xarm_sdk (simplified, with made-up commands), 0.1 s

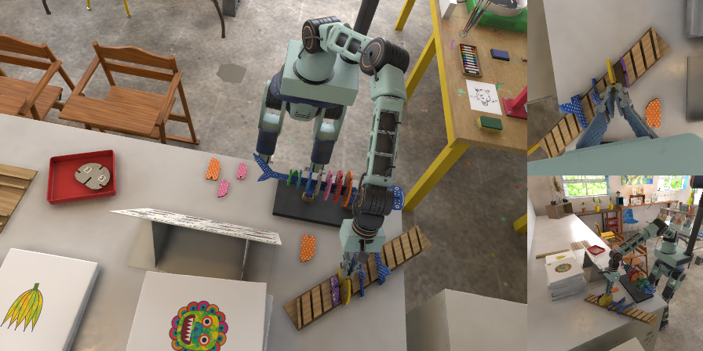R 725 168 102, 26 5 -96, 17 -99 0, 5. Base. Camera 1120 -94 1100, -55 -1 -83, -15 98 9
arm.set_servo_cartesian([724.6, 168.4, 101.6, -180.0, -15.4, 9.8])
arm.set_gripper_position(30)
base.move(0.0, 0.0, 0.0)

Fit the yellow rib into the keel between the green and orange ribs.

arm.set_servo_cartesian([710.1, 168.9, 128.7, -180.1, -15.1, 9.3])
arm.set_gripper_position(0)
base.move(0.0, -0.2, 0.0)
